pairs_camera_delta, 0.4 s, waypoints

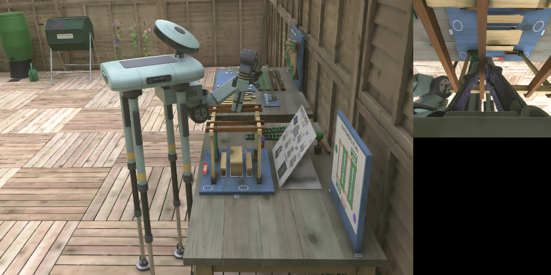R 143 -145 1996, -20 89 40, -6 40 -91, 12. Base. Camera 962, -4 -92 -39

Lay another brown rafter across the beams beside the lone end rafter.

position x=+0 y=+8 z=+3 rotation rx=-0.3 ry=-0.2 rz=+0.4 grip=-12 | base forward=+0 left=+0 turn_left=+0.0
